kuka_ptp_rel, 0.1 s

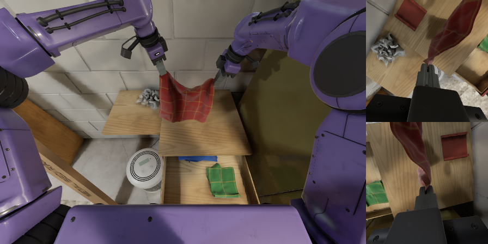R joints 151 -10 -4 82 48 -72 -81, 594 -154 1187, 17 24 -95, 98 1 18, 2. L joints 132 22 62 74 -25 -92 6, 588 86 1243, 20 -16 -97, -89 -44 -12, 2. Torso joints 824. Base. Head 0 54. Camera 123 0 1530, 58 0 -81, 0 -100 0

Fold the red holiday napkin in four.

R: PTP_REL {A1 -0.05, A2 -1.03, A3 -0.44, A4 -0.63, A5 -0.66, A6 -0.04, A7 0.96}
R: GRIP(5.4)
L: PTP_REL {A1 -1.07, A2 0.71, A3 0.78, A4 0.32, A5 -1.26, A6 1.02, A7 -4.03}
L: GRIP(0.4)
